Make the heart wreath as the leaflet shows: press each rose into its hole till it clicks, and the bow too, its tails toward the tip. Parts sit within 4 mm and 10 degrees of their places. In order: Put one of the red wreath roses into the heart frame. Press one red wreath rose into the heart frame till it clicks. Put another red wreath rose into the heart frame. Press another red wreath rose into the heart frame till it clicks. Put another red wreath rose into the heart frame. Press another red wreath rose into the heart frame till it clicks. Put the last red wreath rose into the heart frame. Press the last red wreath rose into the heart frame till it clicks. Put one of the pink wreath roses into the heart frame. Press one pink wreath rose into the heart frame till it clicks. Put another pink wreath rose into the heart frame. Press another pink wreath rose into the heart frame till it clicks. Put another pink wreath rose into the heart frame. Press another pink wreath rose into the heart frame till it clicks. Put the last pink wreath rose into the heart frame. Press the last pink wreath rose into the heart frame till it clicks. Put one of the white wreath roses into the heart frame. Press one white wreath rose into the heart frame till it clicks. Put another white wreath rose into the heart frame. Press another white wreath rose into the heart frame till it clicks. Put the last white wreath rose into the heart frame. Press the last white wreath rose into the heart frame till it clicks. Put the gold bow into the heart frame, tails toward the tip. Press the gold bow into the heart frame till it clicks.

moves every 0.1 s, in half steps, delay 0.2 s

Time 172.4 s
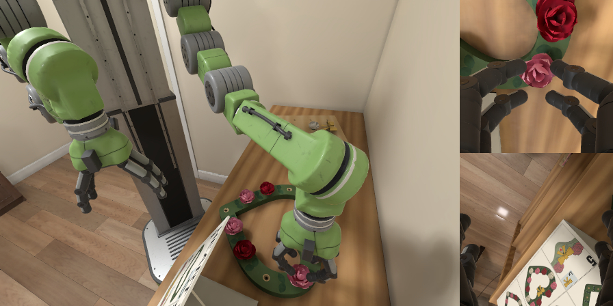C536 R442573328500600500598500518126t518426647i518574647m482574647r482426647e391537380 L529602305500600500594500465031t518525646i518478646m482479646r482522646e497538376

L529498610502470501500
L530500608502470501500e492530574
L529502605502470501500e489528572
L530500608502470501500e489522567
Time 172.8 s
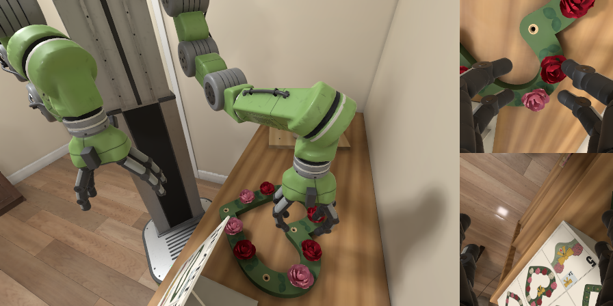C536 R441572329500600500598500519126t518426647i518574647m482574647r482426647e391537380 L534596325500600499599500483048t519532646i518468646m482468647r482532647e495545392

L528498611502470501500
L526500610503470499500
L529500610503470499500
L529500610502470501500
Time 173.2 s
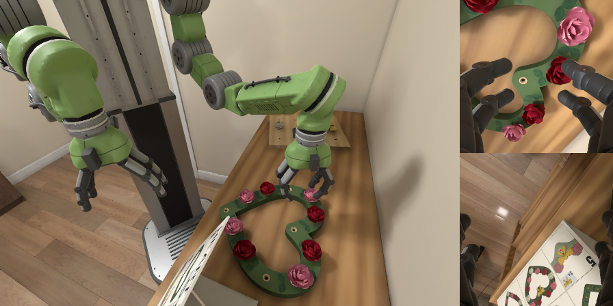C536 R442573329500600500598500519126t518426647i518574647m482574647r482426647e391537380 L540596348500600499600500505048t519532646i518468646m482468647r482532647e492550407

L527500609502468501500
L528500607503470499500
L528500607501470498500
L527500609500470500500
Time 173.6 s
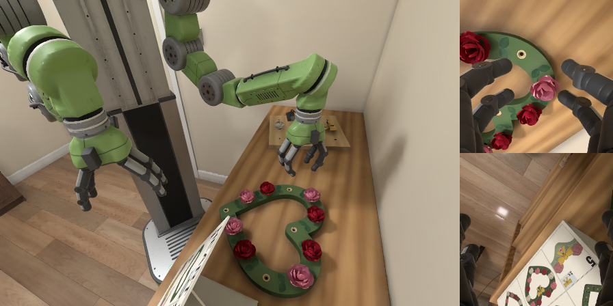C536 R442573329500600500598500519126t518426647i518574647m482574647r482426647e391537380 L546597372500600500596501528048t519532646i518468646m482468647r482532647e488552420

L527500609502470501500
L527498609503470499500
L527500609503470499500
L527500609501470498500
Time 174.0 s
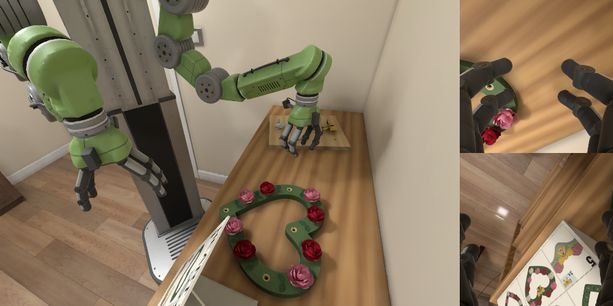C536 R442573329500600500598500519126t518426647i518574647m482574647r482426647e391537380 L552597395499600499587501548048t519532646i518468646m482468647r482532647e484552427

L528498607501470498500e508506513
L528498607503472499500e516506513
L527500604503472499500e520502513
L524500592503474499500e522500514
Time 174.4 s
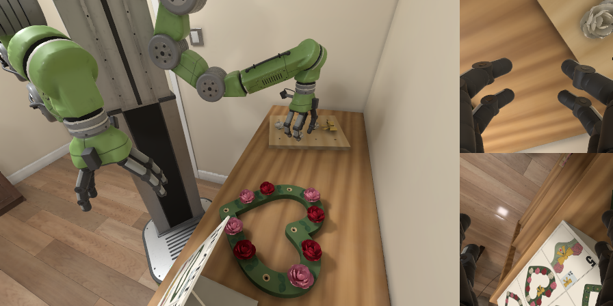C536 R442573329500600500598500518126t518426647i518574647m482574647r482426647e391538380 L559597421500600499573501569048t519532646i518468646m482468647r482532647e485553431

L518498571501480498500e518500512
L511498548501486498500e513500509
L503498521e507500504
Le503500499
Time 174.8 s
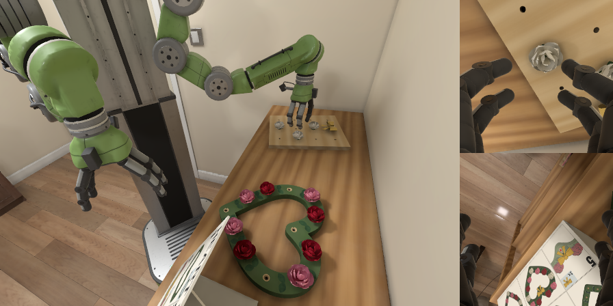C536 R442573329500600500598500518126t518426647i518574647m482574647r482426647e391538380 L563597439500600499560501580048t519532646i518468646m482468647r482532647e489553434

hold
hold
hold
hold
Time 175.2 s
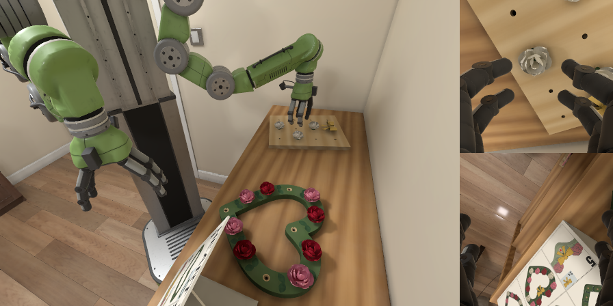C536 R442573329500600500598500519126t518426647i518574647m482574647r482426647e391538380 L564597441500600500558500581048t519532646i518468646m482468647r482532647e489553434

hold
L497500501
hold
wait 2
L499514497
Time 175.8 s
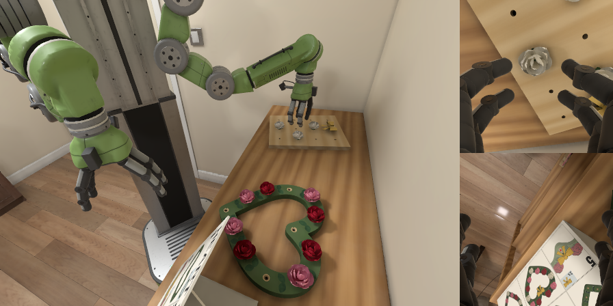C536 R442573329500600500598500519126t518426647i518574647m482574647r482426647e391538380 L564597441500600500558500581048t519532646i518468646m482468647r482532647e489553434

L501534496
L501550496
L501556496
L499550497
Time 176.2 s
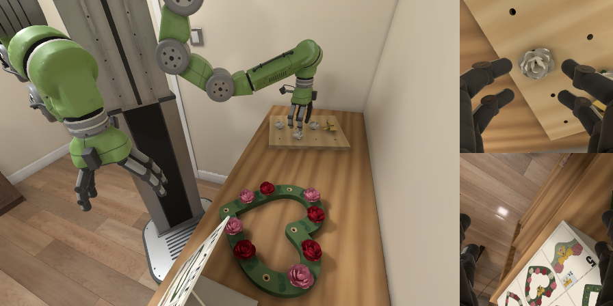C536 R442573329500600500598500519126t518426647i518574647m482574647r482426647e391538380 L564603440500600500558500581048t519532646i518468646m482468647r482532647e489555434

L497536501
L499516502
L497504501
hold
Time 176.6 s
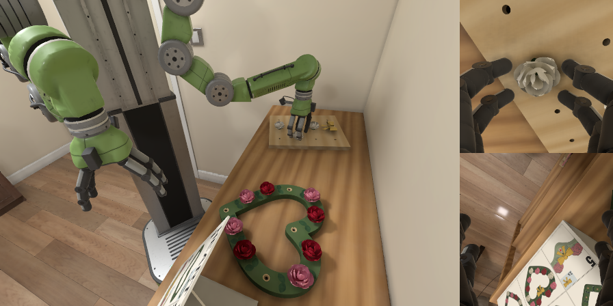C536 R442573329500600500598500519126t518426647i518574647m482574647r482426647e391538380 L564612440500600500559500581048t519532646i518468646m482468647r482532647e488558434

hold
R497502501 Lt500497500i500502500m500503500r500497500
Lt500492500i500508500m500509500r500492500
Lt500497500i500502500m500502500r500498500
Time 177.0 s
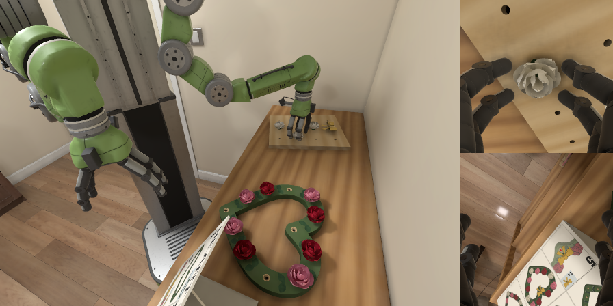C536 R442573329500600500598500519126t518426647i518574647m482574647r482426647e391538380 L564613439500600500559500581048t519532646i518468646m482468647r482532647e488559434

Lt500496499i500507499m500507498r500493499
Lt500498500i500502500m500503500r500498500
Lt500496500i500504500m500505500r500495500
Lt499500500i500501500m500501500r500498500
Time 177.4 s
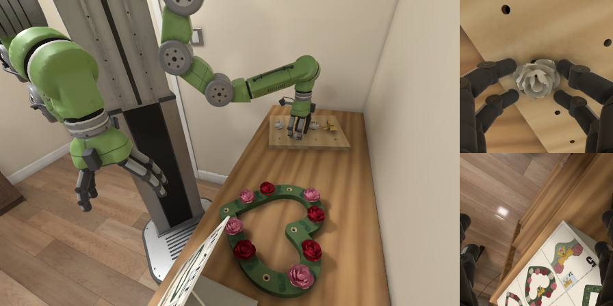C536 R442573329500600500598500519126t518426647i518574647m482574647r482426647e391538380 L564613439500600500559500581037t519526646i518473646m482474646r482527646e488559434

Lt500497499i500507498m500506498r500493498
Lt500493498i500512497m500511497r500488497
Lt500492497i500513496m500513496r500487496
L499494502m500511497
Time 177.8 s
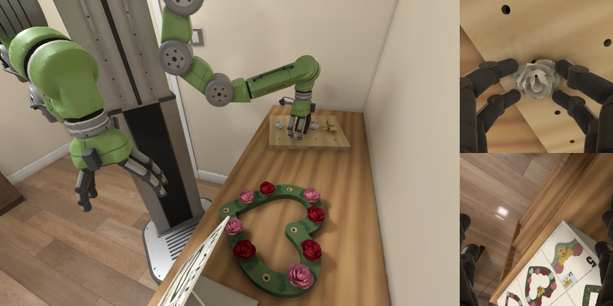C536 R442573329500600500598500519126t518426647i518574647m482574647r482426647e391538380 L564613439500600500559500581035t519525646i518475646m482476646r482526646e488559434

L499474502t500493498i500510497
L498450499
L500428493
L500418478
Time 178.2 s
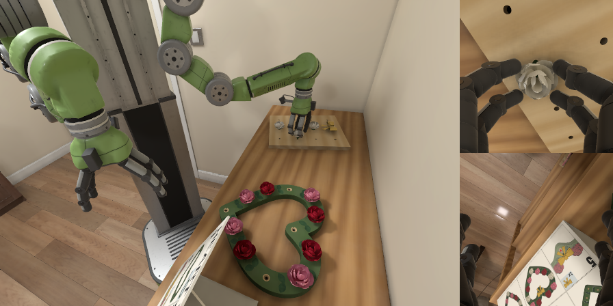C536 R442573329500600500598500519126t518426647i518574647m482574647r482426647e391538380 L564607439500600500558500581029t519522645i518478645m482478646r482523645e488557434

L501444443
L501478410
L498494394499498502500
L491498389
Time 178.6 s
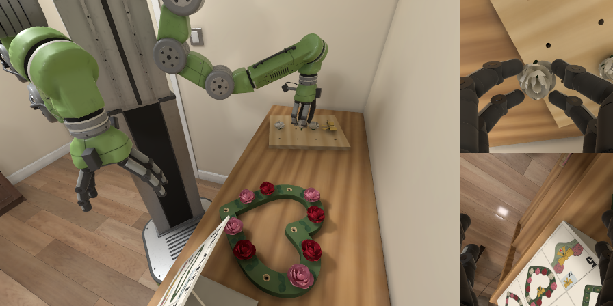C536 R442573329500600500598500519126t518426647i518574647m482574647r482426647e391538380 L565596428500600500559499581026t519521645i518479645m482480645r482521645e490551432

L482498393r500492498
L475496395498498499500
L466496399i500506499
L458496400497498501500
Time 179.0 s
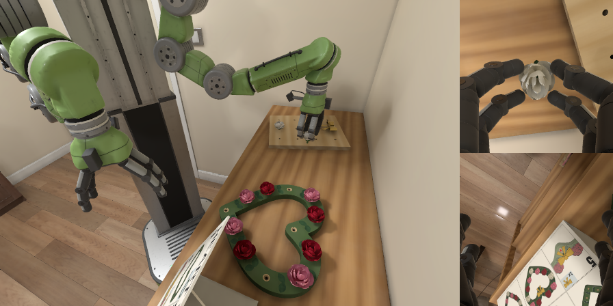C536 R442573329500600500598500519126t518426647i518574647m482574647r482426647e391538380 L562596404500600501557499582024t519521645i518480645m482481645r482520645e490549427

L451496403
L446496407500498500500
L442496414e489498483
L439496424497498501500e488500485
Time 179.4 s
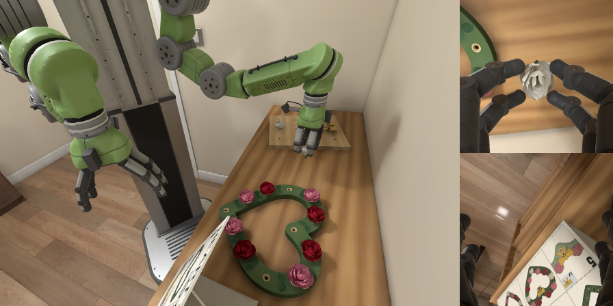C536 R442573329500600500598500519126t518426647i518574647m482574647r482426647e391538380 L552595382500600501556499583023t519520645i518481645m482481645r482520645e488547422

L449496443
R499498502 L463496461r500494498
L480498482
L493500496
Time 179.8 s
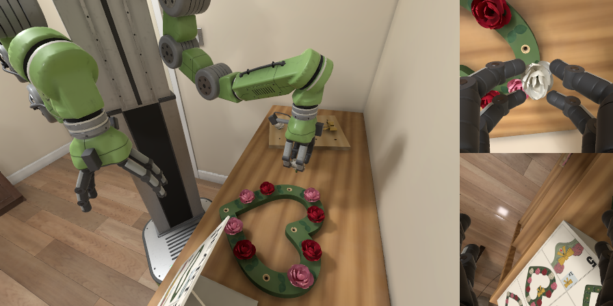C536 R442573329500600500598500519126t518426647i518574647m482574647r482426647e391538380 L542594369500600501555499583023t519520645i518481645m482481645r482519645e486547420

hold
hold
hold
hold
L494516501
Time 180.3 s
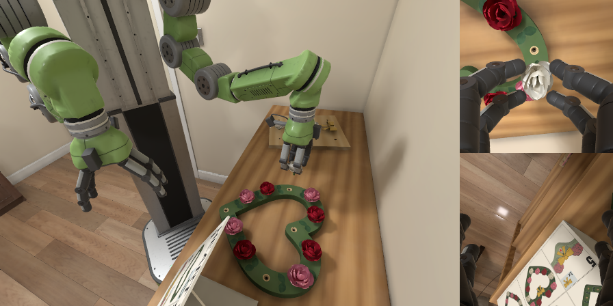C536 R442573329500600500598500519126t518426647i518574647m482574647r482426647e391538380 L541595368500600500555500583022t519520645i518482645m482482645r482519645e486547420

L492534502
L489548502
L492554502
L494548501
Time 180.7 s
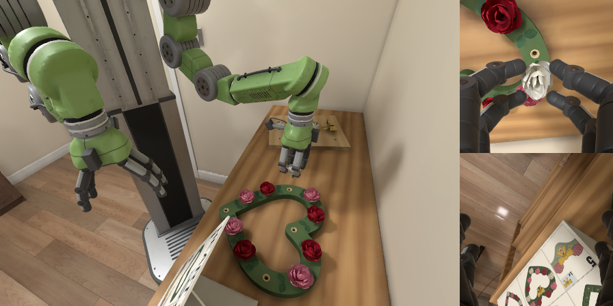C536 R442573329500600500598500519126t518426647i518574647m482574647r482426647e391538380 L540600368500600500555500583022t519520645i518482645m482482645r482519645e485550421

L496536502
L496530502
L499524502r500495499
L499512502
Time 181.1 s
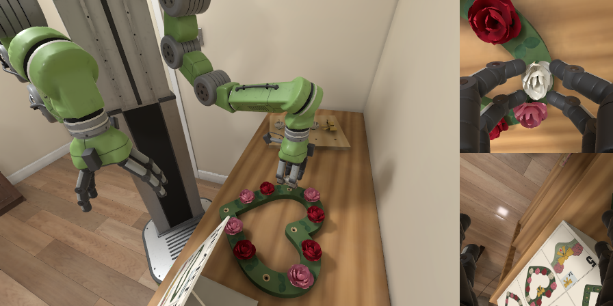C536 R442573329500600500598500519126t518426647i518574647m482574647r482426647e391538380 L539609368500600500555500583022t519520645i518482645m482482645r482519645e484553421

L499502502
hold
hold
Lt500498500i500503499m500504499r500496499
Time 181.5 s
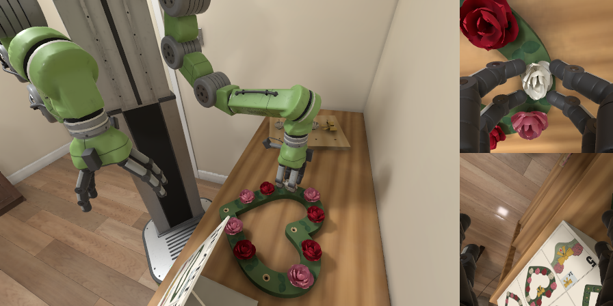C536 R442573329500600500598500519126t518426647i518574647m482574647r482426647e391538380 L539612368500600500555500583022t519520645i518482645m482482645r482519645e484554421

Lt500499500i500501500m500501500r500499500
Lt500501500i500499500m500499500r500501500
Lt500501500i500499500m500499500r500501500
Lt500502500i500498500m500498500r500502500
Lt500503500i500498500m500498500r500502500
Lt500506500i500493500m500493500r500507500
Lt500508501i500490501m500490501r500509501
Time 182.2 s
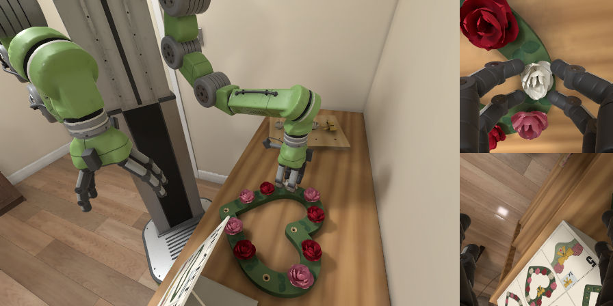C536 R442573329500600500598500519126t518426647i518574647m482574647r482426647e391538380 L539612368500600500555500583026t519522645i518480645m482480645r482521645e483554421

Lt500507501i500491501m500491501r500508501
Li500494501m500494501
Lt500502501
Lr500502500
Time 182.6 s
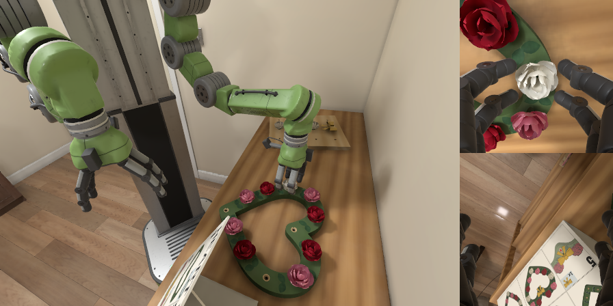C536 R442573329500600500598500519126t518426647i518574647m482574647r482426647e391538380 L539612368500600500555500583044t519530646i518470646m482471646r482530646e483554421

L499496502t500501500m500499500
L499488502i500499500
L499478502
L499474502
L499476502
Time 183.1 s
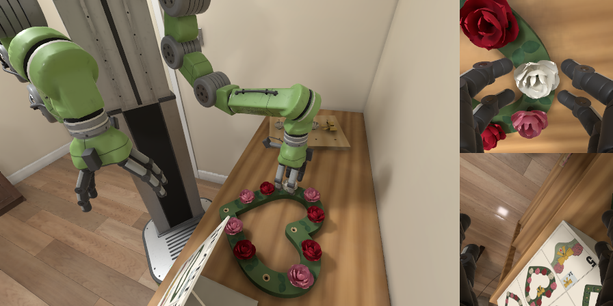C536 R442573329500600500598500519126t518426647i518574647m482574647r482426647e391538380 L539611368500600500555500583047t519532646i518468646m482468646r482532646e484553421

L500484500
hold
hold
hold
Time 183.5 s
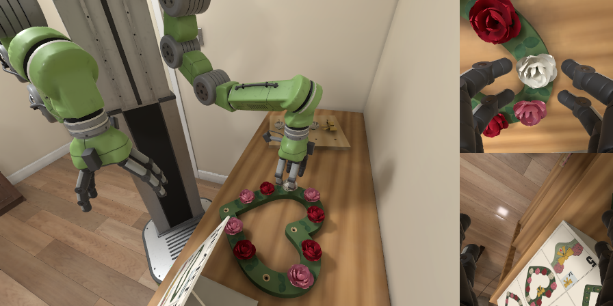C536 R442573329500600500598500519126t518426647i518574647m482574647r482426647e391538380 L539607368500600500555500583048t519532646i518468646m482468646r482532646e484552421

L497500501t500495500i500505500m500505500r500495500
L496502502t500489500i500511500m500511500r500489500
Lt500489500i500512500m500511500r500488500
L499500502t500489500i500512500m500511500r500488500
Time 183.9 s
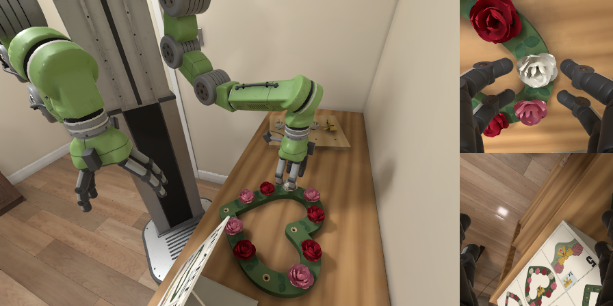C536 R442573329500600500598500519126t518426647i518574647m482574647r482426647e391538380 L539607368500600500555500583038t519527646i518472646m482473646r482528646e484552421

L500500500t500499500i500502500m500502500r500498500
L499502502t499495499i500507498m500507498r500493498
L499502502t499496500i500504500m500504500r500496500
L499502502
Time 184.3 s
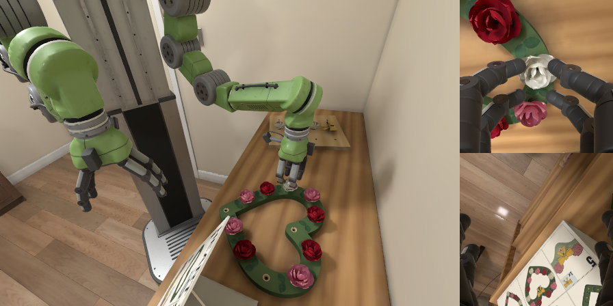C536 R442573329500600500598500519126t518426647i518574647m482574647r482426647e391538380 L539607368500600500555500583022t519519646i518481646m482481646r482519646e484552421

L497504501t500500501i500499501m500499501r500501501
L496506502t500497499i500504499m500504499r500496499
L496512502t500495498i500508497m500508497r500492497
L496520502
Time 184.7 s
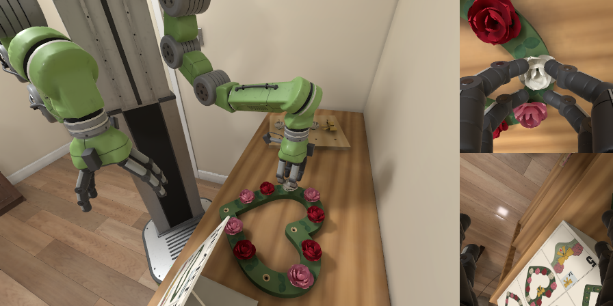C536 R442573329500600500598500519126t518426647i518574647m482574647r482426647e391538380 L539608368500600500555500583014t518515646i518484646m482485646r482516646e484552421

L496528502m500505498
L498534503
hold
hold
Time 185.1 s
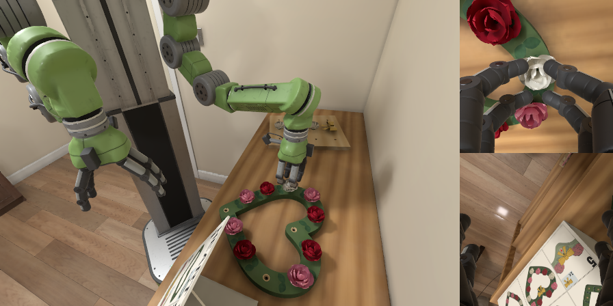C536 R441573329500600500598500519126t518426647i518574647m482574647r482426647e391538380 L539608368501600499555500583014t518514645i518484645m482489644r482514645e484553421

R506502499500500500500
hold
hold
L497508505i500508498r500494498
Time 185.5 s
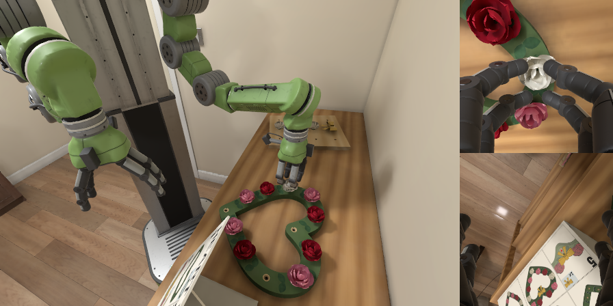C536 R441573329501600500598499519126t518426647i518574647m482574647r482426647e391538380 L539608368501600499555500583014t518514645i518484645m482489644r482514645e484553421

L498480506t500502500i500502500m500497501r500499500
L507446512t500512501i500491501m500486502r500511501
L520420520t500520501i500480502m500479502r500520502
L540444548500502500500t500516501i500482502m500482502r500518502
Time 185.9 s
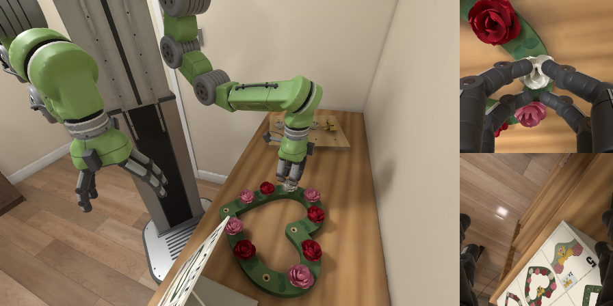C536 R442573329500600500598500518126t518426647i518574647m482574647r482426647e391538380 L539606368500600500555500583010t518514645i518488645m482488644r482512645e484552421

R496498502 L562480574
L570498587500502500500i500495500r500505500
L567502592500504500500
L556502597
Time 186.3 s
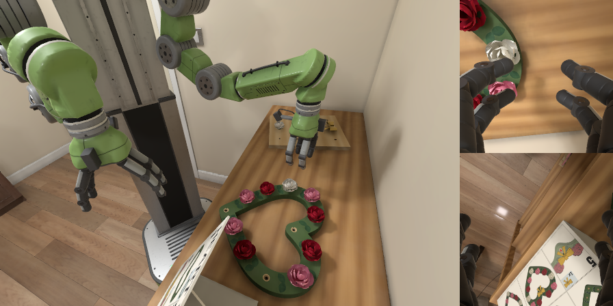C536 R441573329501600500598499519126t518426647i518574647m482574647r482426647e391538380 L550596380500600499556501583047t518532647i518469647m482469647r482531647e486548422

L545500603501502498500
L531500609501502498500
L520500611503504499500e500512522
L510500612e495514523
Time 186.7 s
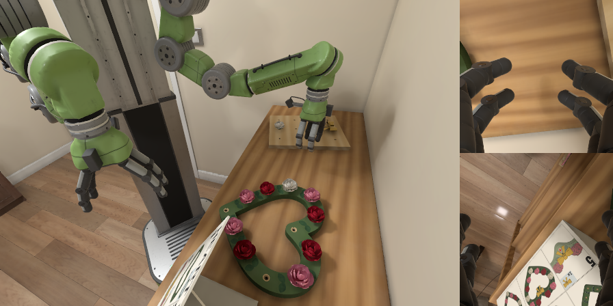C536 R442573329500600500598500519126t518426647i518574647m482574647r482426647e391538380 L562597405499600499558501581049t518533647i518467647m482468647r482533647e490549427

L500500613501502498500e489514521
L490500613501504498500
L480500611
L470500612503502499500
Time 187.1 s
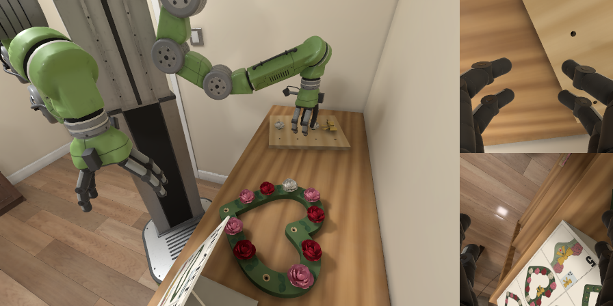C536 R442573329500600500598500519126t518426647i518574647m482574647r482426647e391538380 L563597429500600499560501580049t518533647i518467647m482468647r482533647e488552432

L465500608503502499500
L459500602
L456500593502502501500
L462500573
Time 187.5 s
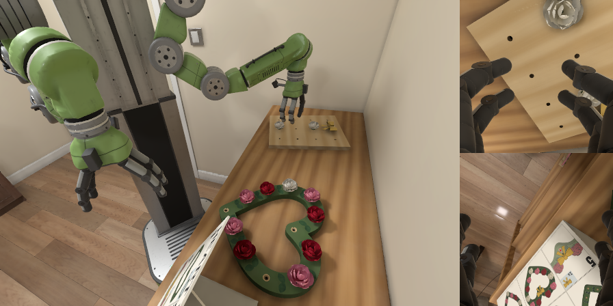C536 R442573329500600500598500519126t518426647i518574647m482574647r482426647e391538380 L556597450500600499561501579049t518533647i518467647m482468647r482533647e484553435

L472500551503502499500
L485500526
L495500508
hold
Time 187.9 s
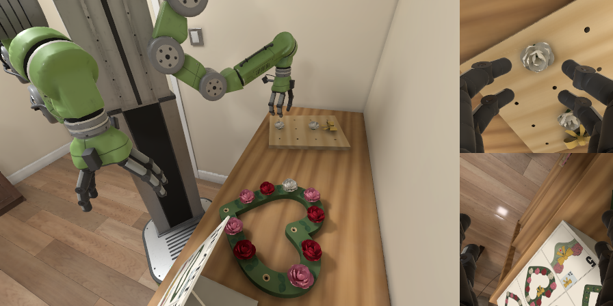C536 R442573329500600500598500519126t518426647i518574647m482574647r482426647e391538380 L549597464500600500563500578049t518533647i518467647m482468647r482533647e480554436

hold
L499516497e497498498
L499536497
L499552497
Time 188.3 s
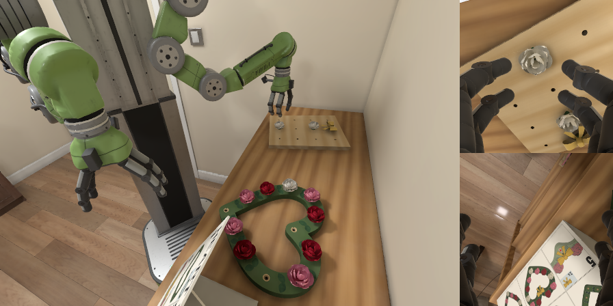C536 R442573329500600500598500519126t518426647i518574647m482574647r482426647e391538380 L549599464500600500563500578049t518533647i518467647m482468647r482533647e480554436

L499558497
L499550497
L498536499
L500518500
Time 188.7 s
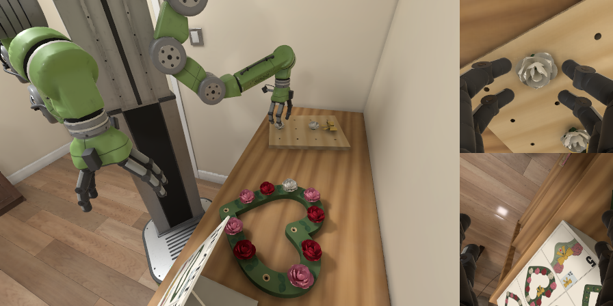C536 R442573329500600500598500519126t518426647i518574647m482574647r482426647e391538380 L549609464499600500562500578049t518533647i518467647m482468647r482533647e479557436

hold
hold
hold
Lt500494500i500506500m500506500r500495500
Lt500489500i500511500m500512500r500489500
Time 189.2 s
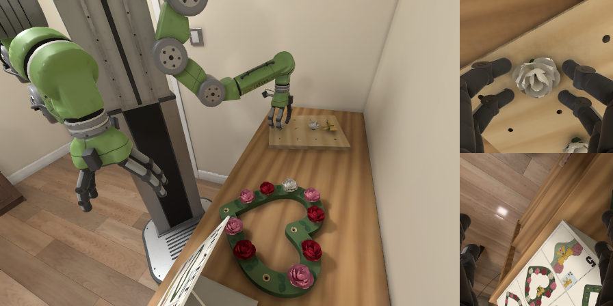C536 R442573329500600500598500519126t518426647i518574647m482574647r482426647e391538380 L550613464500600500563500578049t518533647i518467647m482468647r482533647e479559435

Lt500497499i500504499m500505499r500496499
Lt500494499i500510498m500510498r500490498
Lt500491497i500513496m500514495r500487496
Lm500513496
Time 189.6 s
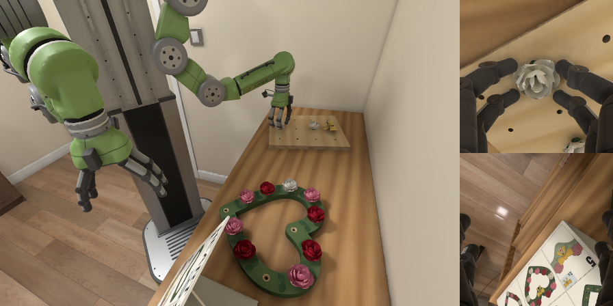C536 R442573329500600500598500519126t518426647i518574647m482574647r482426647e391538380 L550613464500600500563500578036t518526646i518474646m482475647r482527646e478559435

L497486501r500488497
L497464501
R497500501 L501438496
L503418488500502500500r500491498
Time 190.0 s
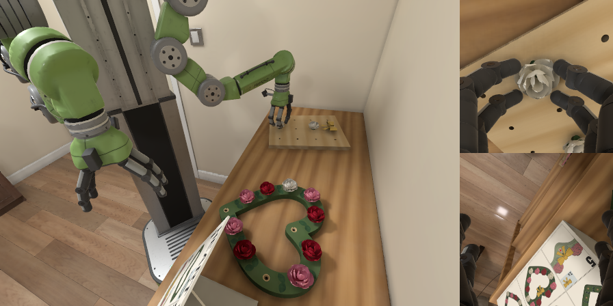C536 R442573329500600500598500519126t518426647i518574647m482574647r482426647e391538380 L549609464500600500562500578030t519524646i518478645m482478646r482523645e478558435

L511430464499508502500
L526464431499514502500
L535490406500518500500
R500500500 L534498398500520500500
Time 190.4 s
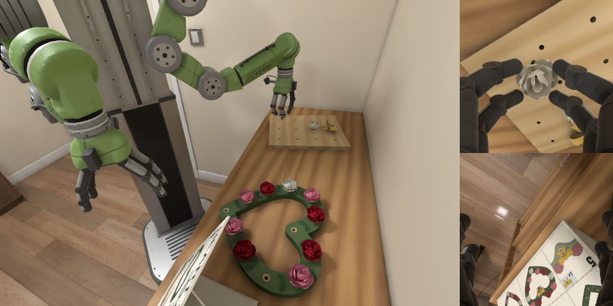C536 R442573329500600500598500519126t518426647i518574647m482574647r482426647e391538380 L552596458500600500566500576029t519523645i518478645m482479645r482522646e480553435

L529498397497522501500
L523498396497524501500
L516498396498524499500
L511498395498524499500i500507498m500507498
